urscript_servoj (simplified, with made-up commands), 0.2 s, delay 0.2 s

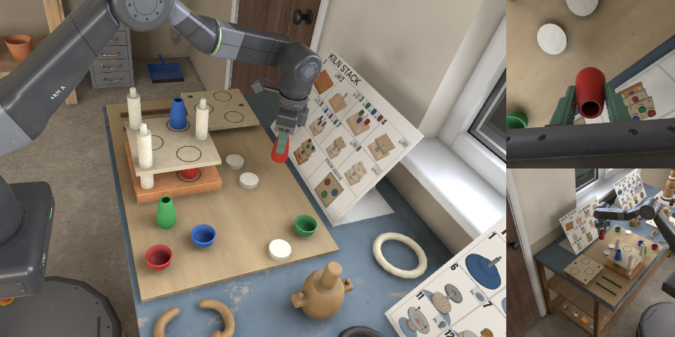R joints -15 59 46 0 74 43, 733 113 116, 0 0 -100, 48 88 0, 35. Torso joints 445. Base. Camera 386 -615 724, 27 70 -66, 96 -25 13
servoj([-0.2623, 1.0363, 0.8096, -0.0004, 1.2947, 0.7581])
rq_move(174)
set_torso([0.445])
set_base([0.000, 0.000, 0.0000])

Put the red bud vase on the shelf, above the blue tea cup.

servoj([-0.2663, 0.9347, 0.7177, -0.0003, 1.4908, 0.7621])
rq_move(188)
